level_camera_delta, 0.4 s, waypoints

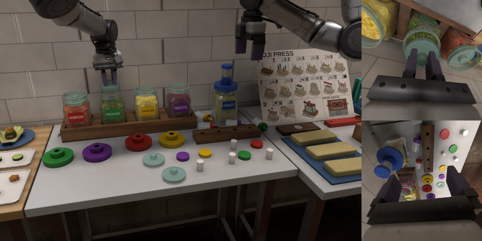R 228 216 965, 0 100 -1, 31 -1 -95, 94. L -253 319 977, 0 100 0, -92 0 -39, 21. Base. Camera 515, 0 44 90, 100 0 0

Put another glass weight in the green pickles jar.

R500500500 L500518499500500500495 B500500500
